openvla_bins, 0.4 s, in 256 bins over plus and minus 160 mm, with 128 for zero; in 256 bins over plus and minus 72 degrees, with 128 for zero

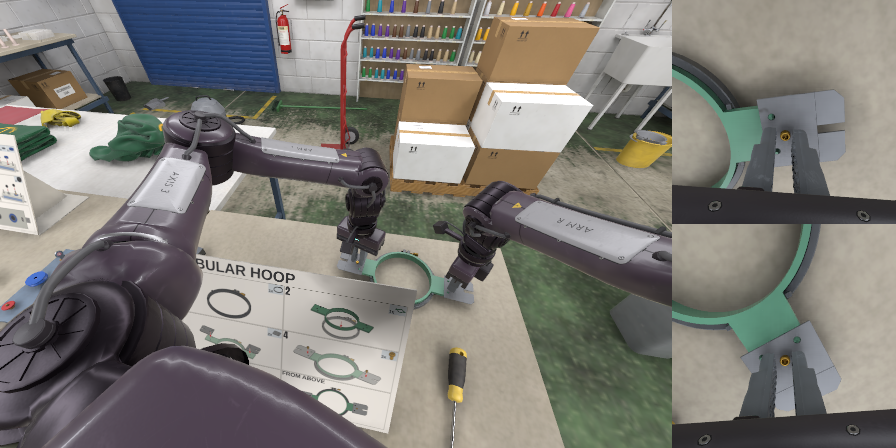R 299 152 656, 0 69 72, 67 -54 51, 13. L 61 95 709, 0 69 72, -86 -36 35, 13. Base. Head 34 46. Camera 621, 0 -69 -72

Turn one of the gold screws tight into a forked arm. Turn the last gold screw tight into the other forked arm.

128 130 131 128 127 128 0 127 132 132 128 128 128 0 128 128 128 128 128
